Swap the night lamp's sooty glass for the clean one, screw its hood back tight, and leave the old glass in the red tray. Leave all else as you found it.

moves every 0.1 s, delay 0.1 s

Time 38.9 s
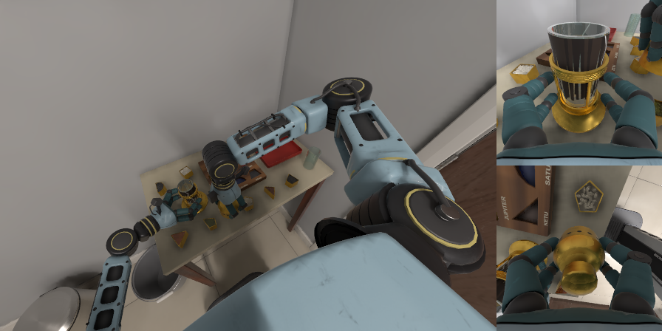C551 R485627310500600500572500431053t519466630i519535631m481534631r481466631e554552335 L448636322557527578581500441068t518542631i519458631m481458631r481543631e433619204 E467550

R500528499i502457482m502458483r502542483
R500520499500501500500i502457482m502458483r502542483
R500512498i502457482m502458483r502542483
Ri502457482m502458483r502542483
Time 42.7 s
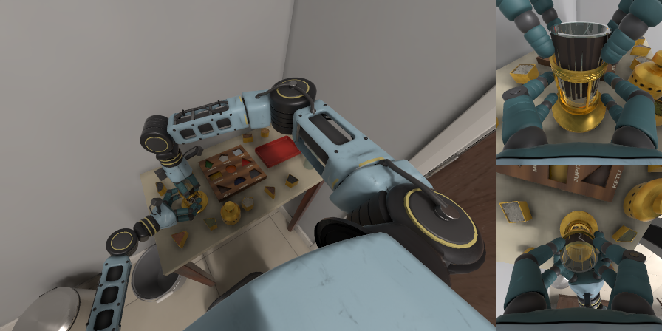C551 R449618323500600500570500429036t518474631i519526631m481526630r481474631e524550331 L448635322557527578581500441068t518542631i519458631m481458631r481543631e433619204 E467550

hold
hold
Rt500508498i500487497m500488497r500512497
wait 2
R501489499
R501478499
R501465499
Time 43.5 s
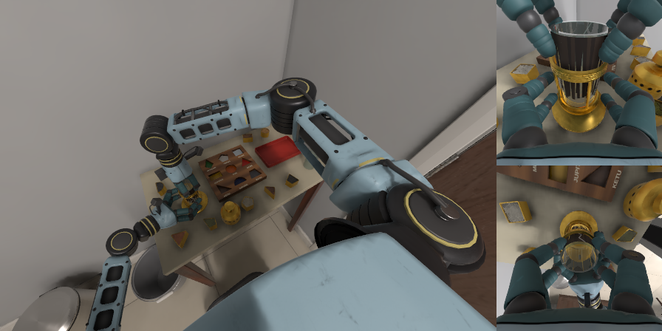C551 R449617323500600500570500429033t519475630i519525631m481525630r481475630e525549331 L448635322557527578581500441068t518542631i519458631m481458631r481543631e433619204 E467550

R501457499
R501452500t500509498i500485496m500485496r500515496e501479498
R504453502t500511497i500483494m500483495r500517495e503478498
R517464512500502500500t500512497i500481494m500481495r500518495e515482502
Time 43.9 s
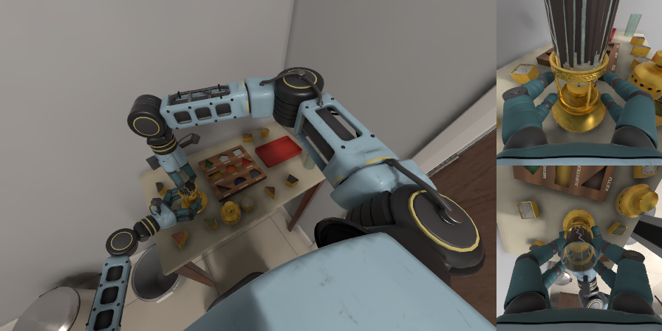C551 R449604323500600500570500429033t519475630i519525631m481525630r481475630e526544331 L448635322557527578581500441068t518542631i519458631m481458631r481543631e433619204 E467550

R532476523500505500500
R545489534500507500500
R552497538500507500500m500482494
R554501540500507499500
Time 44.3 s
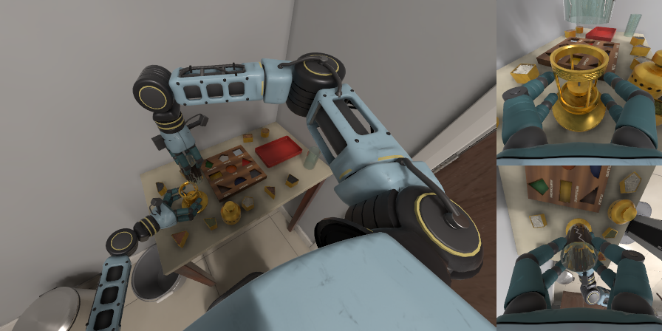C551 R458594330499600500567501426033t519476630i519524631m481524631r481475630e535539333 L448635322557527578581500441068t518542631i519458631m481458631r481543631e433619204 E467550

R554502540500507499500e547503502
R553502539500507499500
R553502539500507499500
R553502539500507499500
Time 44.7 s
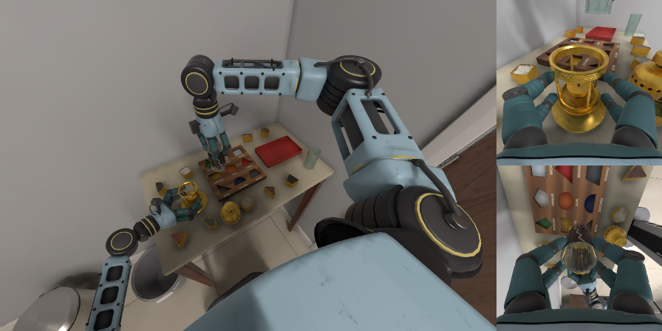C551 R476594345499600500560500420033t519476630i519524631m481524631r481475630e553541334 L448635322557527578581500441068t518542631i519458631m481458631r481543631e433619204 E467550

R553502540500507499500
R553502540500507499500e533504492
R553502539501508499500e531504491
R552501539501508500500e527503491
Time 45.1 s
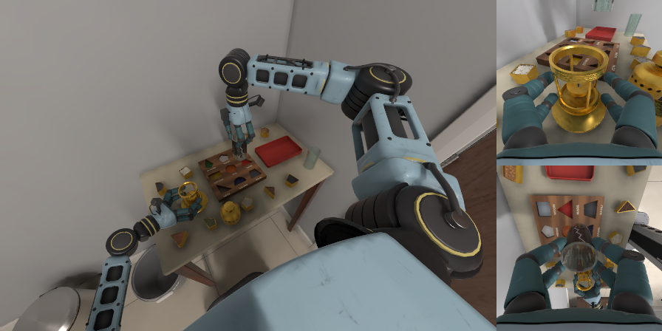C551 R495595359500600499553500415033t519476630i519524631m481524631r481475630e566543332 L448635322557527578581500441068t518542631i519458631m481458631r481543631e433619204 E467550

R552501539501508500500e522503492
R552501539500507499500
R552503539500507499500
R549509537501507499500
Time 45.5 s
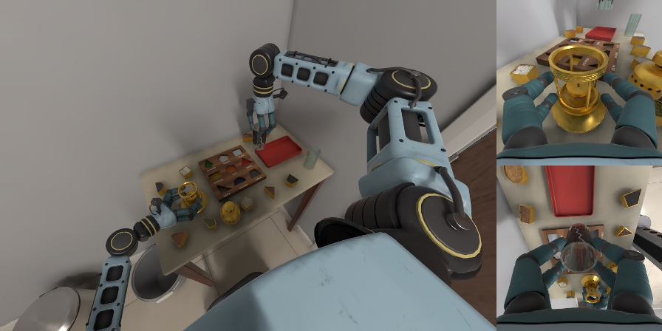C551 R513596373499600499545500411033t519476630i519524631m481524631r481475630e575544329 L448635322557527578581500441068t518542631i519458631m481458631r481543631e432619204 E467550

R544517533501506499500
R531531523501504499500
R518541513
R507542505501501500500
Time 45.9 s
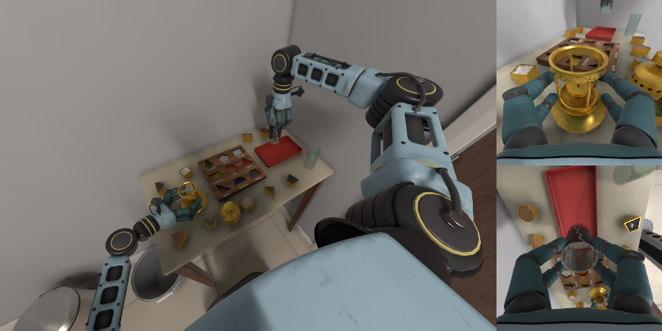C551 R529602386500600499538499408033t519476630i519524631m481524631r481475630e578547327 L448635322557527578581500441068t518542631i519458631m481458631r481543631e432619204 E467550

R502533501
R500519499
hold
hold
